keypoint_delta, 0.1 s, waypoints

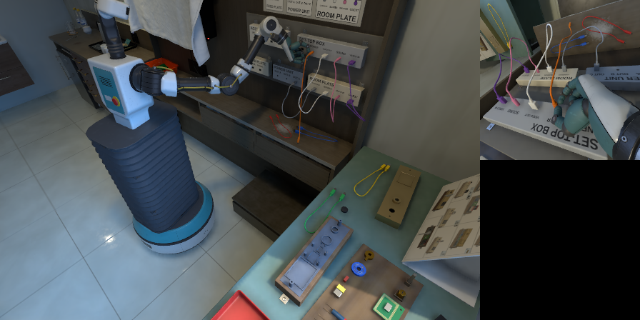R 285 478 1190, 99 7 -12, -8 99 -6, 1, tips 19 34 107, 20 53 109, 6 45 62, -10 43 56, -22 42 51. Base. Camera 1643, -5 68 73, 100 7 0

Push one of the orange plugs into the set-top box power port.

R502501502501503502501494502t500509495i502489492m500500500r500500500l500500500 B500500500
